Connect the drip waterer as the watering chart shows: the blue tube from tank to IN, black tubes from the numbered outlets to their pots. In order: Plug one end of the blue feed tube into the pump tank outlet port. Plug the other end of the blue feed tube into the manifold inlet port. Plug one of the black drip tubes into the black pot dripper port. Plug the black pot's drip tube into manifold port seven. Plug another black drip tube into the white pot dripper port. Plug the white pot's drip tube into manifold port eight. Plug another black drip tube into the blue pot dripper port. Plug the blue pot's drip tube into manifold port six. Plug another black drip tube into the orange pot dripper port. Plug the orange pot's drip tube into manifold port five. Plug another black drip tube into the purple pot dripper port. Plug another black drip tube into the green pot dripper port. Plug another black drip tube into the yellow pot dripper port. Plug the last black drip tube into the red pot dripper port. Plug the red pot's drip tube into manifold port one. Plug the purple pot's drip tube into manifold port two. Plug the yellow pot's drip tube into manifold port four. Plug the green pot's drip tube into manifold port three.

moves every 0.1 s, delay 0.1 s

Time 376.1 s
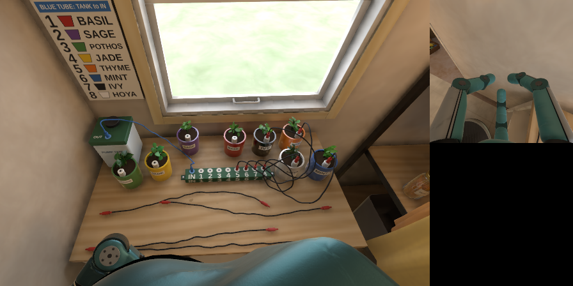C552 R403651242422555471487531594028t500478652i519511653m481511653e496649239 E460552

R495508554488521490500
R496510555486522491500
R497511556485522492500
R498513556485522493500
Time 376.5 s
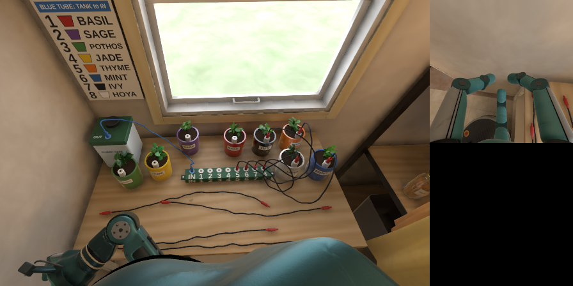C552 R401654264423562483519547586028t500478652i519511653m481511653e491649243 E460552

R500515557485522494500
R501517556484521495500
R502521555484520496500
R502524554484519496500
